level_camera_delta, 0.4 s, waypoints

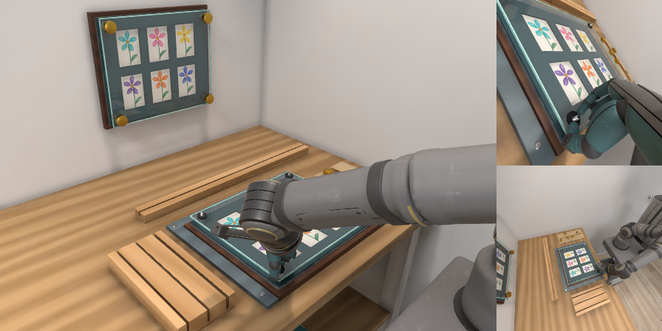R 66 476 542, 0 100 0, 43 0 90, 8, tips 15 24 90, 15 52 91, 6 38 54. Base. Camera 511, 1 45 89, 100 -2 0

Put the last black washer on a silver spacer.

R501493504501500500509t499494500i499508500m500499505 B500499500
